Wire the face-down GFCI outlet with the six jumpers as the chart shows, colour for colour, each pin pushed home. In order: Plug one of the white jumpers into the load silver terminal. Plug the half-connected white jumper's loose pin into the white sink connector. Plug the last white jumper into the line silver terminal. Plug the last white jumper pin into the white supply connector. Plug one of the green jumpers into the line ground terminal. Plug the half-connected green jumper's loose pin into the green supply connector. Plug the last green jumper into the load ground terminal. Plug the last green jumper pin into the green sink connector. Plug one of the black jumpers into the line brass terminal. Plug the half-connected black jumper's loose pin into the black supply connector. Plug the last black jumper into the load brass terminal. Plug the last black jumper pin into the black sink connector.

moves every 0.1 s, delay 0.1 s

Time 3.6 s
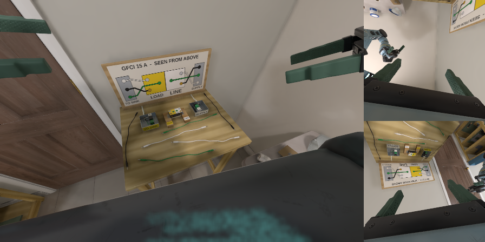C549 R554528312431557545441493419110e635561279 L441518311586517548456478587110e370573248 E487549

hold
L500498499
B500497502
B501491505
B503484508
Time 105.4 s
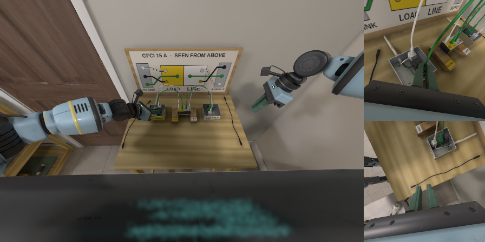C552 R575594343466594507519500598013e633531274 L465626365553564555572500430007e382564285 E499552

hold
hold
R500503500497503498505 L500503500499500501511
R500506499494507496500 L500502500
R499510497493510494500
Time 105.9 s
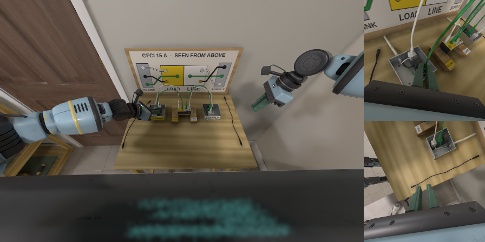C552 R575594343467594506521501598015e632530275 L465626365553565555572500430012e382564286 E499552

R499513495492513492500 L500499500
R498515494491514492500 L498499497
R498515495490513492500e487494515 L494497494
R498515495490513492500e486494516 L488494489
R497514495491513492500 L483490484499501501500
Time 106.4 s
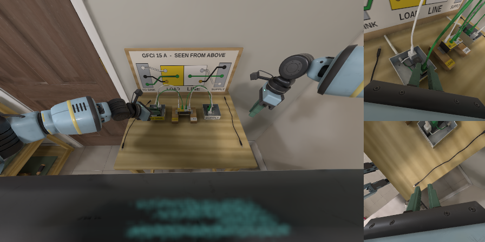C552 R575601341481598497543512589018e627528281 L464626364552565555572501430018e381563285 E499552

R498515494491513493500 L477486480498504503500e480476487
R498513494491513493500e490508513 L475479479497507506500e481465487
R499515494490513492500e489510514 L473477479495511509500e484465487
R499515495490513492500 L473476480493514511500
R498515495491513492500 L473476481493515512500
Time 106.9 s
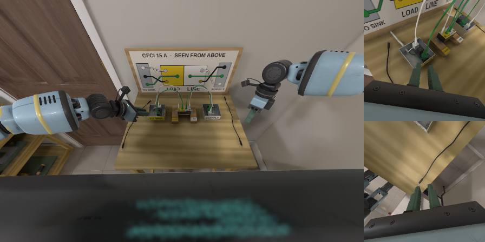C552 R574608338492598483566518573018e621530289 L452616354552572547565503424018e371550277 E499552

R498514494491514492500 L473474482493515512500
R498514494491514493500 L474472484493515512500
R499515495491513493500e489515511 L474472485493515512500
R499515496491513492500e488516511 L477474487493515512500
R498515495490513492500 L480477489493514511500
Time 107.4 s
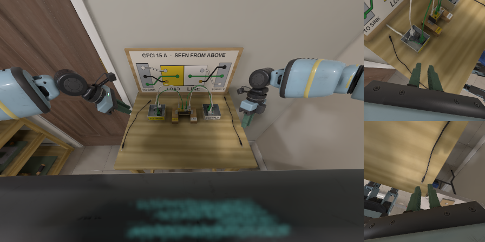C552 R573615335500594467585518550018e614534296 L438602344544587523541504409018e367540271 E499552

R498515495491513493500 L486485493494512509500
R498515495491513492500 L490490496496509508500
R499514496491513492500
R499514496491513493500 L499499500
R499513497491513493500
